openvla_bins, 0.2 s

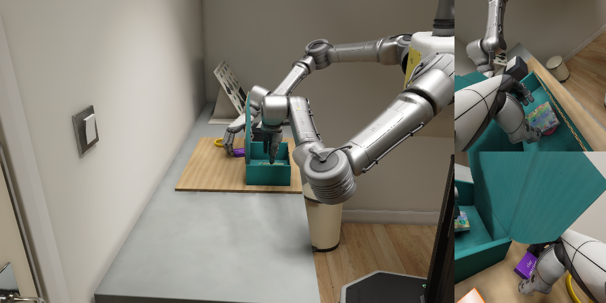R 52 -2 1508, 7 97 23, -90 16 -40, 61, tips 12 10 134, 24 88 136, 6 86 136, -11 86 131. L 161 13 1330, -4 91 41, -11 40 -91, 56, tips 12 -12 134, 25 -84 136, 7 -85 136, -11 -85 132. Base. Camera 1449, -3 -93 -38

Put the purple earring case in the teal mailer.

128 128 128 128 128 128 134 129 130 128 128 126 128 128 125 128 128 125 128 129 89 112 128 128 128 172 127 132 128 128 123 128 128 124 128 128 124 128 128 128 128
